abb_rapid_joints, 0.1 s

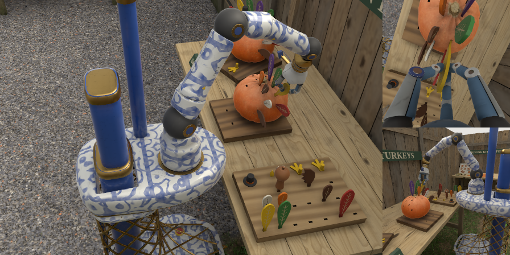R joints -23 25 -14 97 32 60 0, 513 189 273, -2 37 -93, 99 -11 -6, 2, tips 0 -12 146, 7 3 145, -4 4 143. Torso joints 515. Base. Camera -123 -958 1230, 16 72 -68, 98 -22 0
MoveAbsJ [-22.7,25.2,-14.0,97.2,32.2,59.7,0.0], vmax, fine, tool0;
g_MoveTo 1.6;
Set_thumb [0.0,-12.5,146.1];
Set_index [7.1,3.1,145.2];
Set_middle [-4.4,4.3,142.9];
Set_torso [515.5];
Set_base [0.0,0.0,0.0];

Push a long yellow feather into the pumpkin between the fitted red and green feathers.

MoveAbsJ [-22.9,25.4,-13.9,97.1,32.3,59.4,0.1], vmax, fine, tool0;
g_MoveTo 2.8;
Set_thumb [-1.0,6.6,135.0];
Set_index [1.2,-6.9,140.2];
Set_middle [6.7,-12.6,129.9];
Set_base [-0.2,0.1,0.0];
